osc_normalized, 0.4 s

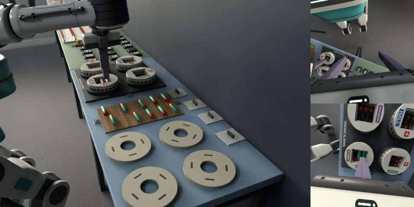R 403 -257 57, 0 0 -100, 85 -52 0, 0. L 328 89 284, 0 0 -100, 0 100 0, 128. Base. Camera -248 -979 483, 69 52 -51, 59 -81 -2

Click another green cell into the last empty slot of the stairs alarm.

[-0.368, -0.328, 0.036, 0.000, 0.000, 0.000, 0.59, 0.000, 0.000, 0.000, 0.000, 0.000, 0.000, -1.00, 0.000, 0.000, 0.000]
